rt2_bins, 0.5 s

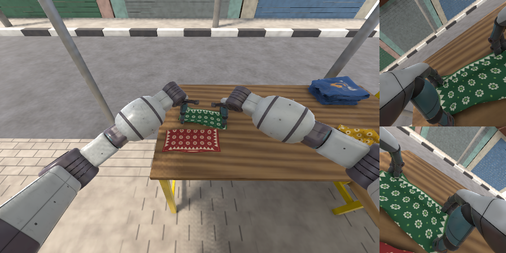R 808 -190 821, 1 -1 -100, 100 -9 1, 83, tips 21 7 153, 30 110 155, 6 110 154. L 840 38 820, 1 0 -100, -100 7 -1, 96, tips 21 -1 153, 30 -115 154, 6 -118 154. Base. Head 0 48. Camera 203 0 1417, 67 0 -74, 0 -100 0

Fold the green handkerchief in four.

0 131 128 128 128 128 128 44 128 123 128 128 132 128 129 132 127 132 129 127 128 128 128 23 128 132 128 128 122 127 128 123 128 128 128 128 128 128
